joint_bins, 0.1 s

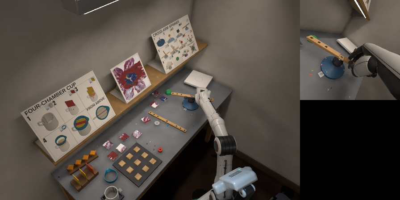R joints 27 19 83 -41 37 33, 711 -385 900, 18 -18 -97, 64 -72 26, 13, tips 28 88 161, 32 122 179, 5 122 179, -13 47 96, -28 49 86. Torso joints 256. Base. Camera -181 663 2202, 59 -40 -70, -55 -83 0

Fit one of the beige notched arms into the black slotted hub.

128 131 122 129 136 129 1 128 128 128 128 128 128 128 128 128 128 128 128 128 128 128 128 128 128 128
